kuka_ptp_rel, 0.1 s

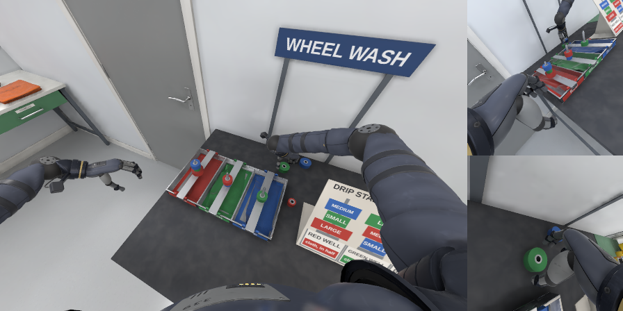R joints 77 31 -120 68 57 -73 121, 590 -342 47, -10 -4 -99, 38 -92 0, 74, tips 15 2 125, 23 91 126, 6 91 125, -10 40 66, -22 39 59. L joints 42 64 -55 75 130 -64 -70, 504 342 167, -10 -34 -93, -50 83 -25, 60, tips 15 -9 124, 21 -84 125, 4 -84 125, -13 -84 122, -27 -86 109. Torso joints 847. Base. Head -8 50. Camera 126 -11 714, 64 -9 -77, -14 -99 0

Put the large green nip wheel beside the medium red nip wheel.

R: PTP_REL {A1 -0.33, A2 0.25, A3 0.11, A4 0.17, A5 -0.47, A6 0.72, A7 0.59}
L: PTP_REL {A1 -0.01, A2 0.04, A3 0.00, A4 0.10, A5 -0.01, A6 0.05, A7 0.05}
L: GRIP(59.6)
